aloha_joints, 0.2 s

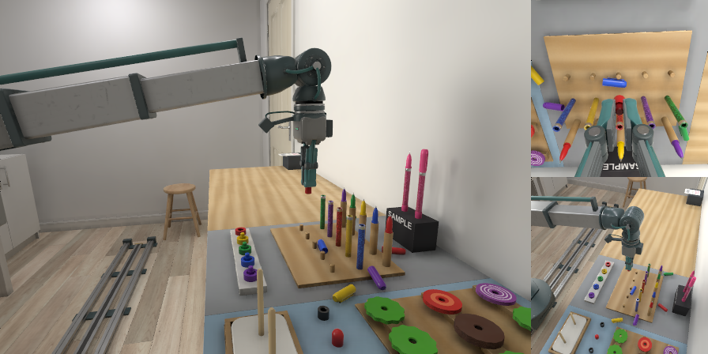R joints -1 99 189 199 0 -99 -1, 888 9 991, 0 0 -100, -2 100 0, 7. Torso joints 596. Base. Camera 701 -599 1141, 14 96 -22, 99 -15 -2
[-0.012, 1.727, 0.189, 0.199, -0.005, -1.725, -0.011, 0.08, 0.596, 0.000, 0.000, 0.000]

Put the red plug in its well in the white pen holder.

[-0.062, 1.708, 0.160, 0.170, -0.002, -1.710, 0.039, 0.00, 0.596, 0.000, 0.000, 0.000]
